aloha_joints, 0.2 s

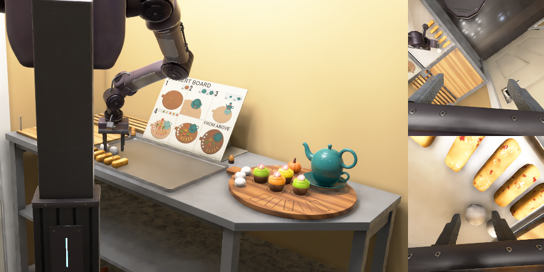R joints 43 22 -71 62 -48 -40 107, 538 -117 29, 24 -1 -97, 5 100 0, 53. L joints 150 19 -137 83 -81 56 134, 513 191 591, 0 0 -100, 0 100 0, 110. Torso joints 908. Base. Camera -1384 -116 665, 94 -17 -29, -16 -99 5
[2.614, 0.327, -2.395, 1.452, -1.417, 0.984, 2.345, 1.00, 0.755, 0.379, -1.247, 1.077, -0.837, -0.705, 1.871, 0.48, 0.908, 0.000, 0.000, 0.000]

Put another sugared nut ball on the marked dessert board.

[2.615, 0.328, -2.395, 1.452, -1.417, 0.984, 2.345, 1.00, 0.749, 0.372, -1.259, 1.064, -0.807, -0.703, 1.856, 0.29, 0.908, 0.000, 0.000, 0.000]
